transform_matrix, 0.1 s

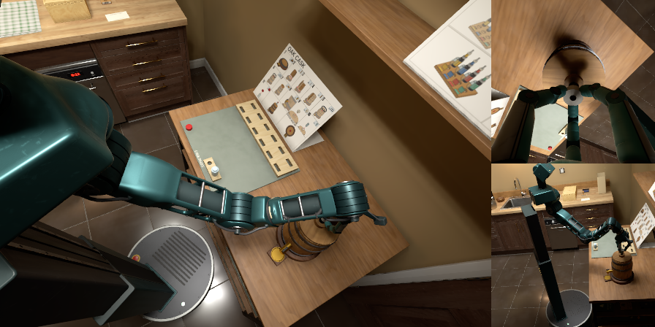R 413 -432 269, 0 0 -100, -92 38 0, 24, tips 0 -20 152, 18 10 152, -17 10 151. Base. Camera 51 -300 925, 45 22 -86, 60 -79 12
matrix: -0.382 -0.924 0.000 0.413 -0.924 0.382 -0.003 -0.432 0.003 -0.001 -1.000 0.269; gripper: 0.024; thumb: 0.000 -0.020 0.152; index: 0.018 0.010 0.152; middle: -0.017 0.010 0.151
base: 0.000 0.000 0.000

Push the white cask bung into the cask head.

matrix: -0.382 -0.924 0.005 0.412 -0.924 0.382 -0.010 -0.432 0.008 -0.008 -1.000 0.260; gripper: 0.009; thumb: 0.000 0.001 0.141; index: -0.006 -0.006 0.136; middle: 0.005 -0.005 0.137
